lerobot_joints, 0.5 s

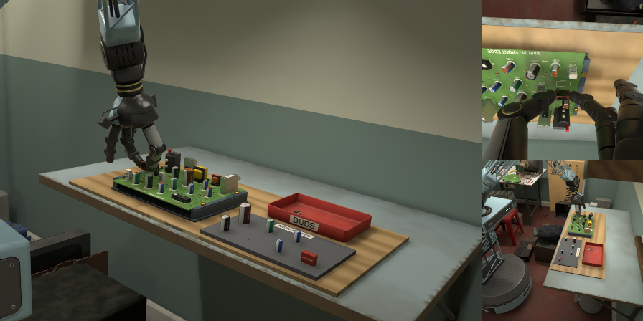R joints -24 42 18 98 -38 34 -28, 689 430 884, 27 2 -96, -10 100 0, 22, tips 0 -24 175, 30 101 174, 0 21 177, -30 99 174. Torso joints 478. Base. Camera -1 -534 1213, 71 66 -26, 69 -72 8
{"j1.pos": -24.3, "j2.pos": 42.2, "j3.pos": 18.1, "j4.pos": 97.6, "j5.pos": -38.4, "j6.pos": 33.7, "j7.pos": -28.1, "grip.pos": 14, "thumb_x.pos": 0.0, "thumb_y.pos": -23.7, "thumb_z.pos": 174.7, "index_x.pos": 30.3, "index_y.pos": 100.6, "index_z.pos": 173.9, "middle_x.pos": 0.0, "middle_y.pos": 21.1, "middle_z.pos": 177.5, "ring_x.pos": -30.3, "ring_y.pos": 98.9, "ring_z.pos": 174.0, "t1.pos": 477.5, "forward.pos": 0.0, "left.pos": 0.0, "turn_left.pos": 0.0}

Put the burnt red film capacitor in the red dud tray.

{"j1.pos": -14.4, "j2.pos": 39.0, "j3.pos": 21.0, "j4.pos": 98.6, "j5.pos": -35.7, "j6.pos": 34.6, "j7.pos": -38.1, "grip.pos": 5, "thumb_x.pos": 0.0, "thumb_y.pos": -12.2, "thumb_z.pos": 172.0, "index_x.pos": 30.3, "index_y.pos": 95.3, "index_z.pos": 175.9, "middle_x.pos": 0.0, "middle_y.pos": 2.7, "middle_z.pos": 170.6, "ring_x.pos": -30.3, "ring_y.pos": 94.0, "ring_z.pos": 176.4, "t1.pos": 477.5, "forward.pos": 0.1, "left.pos": 0.0, "turn_left.pos": 0.0}
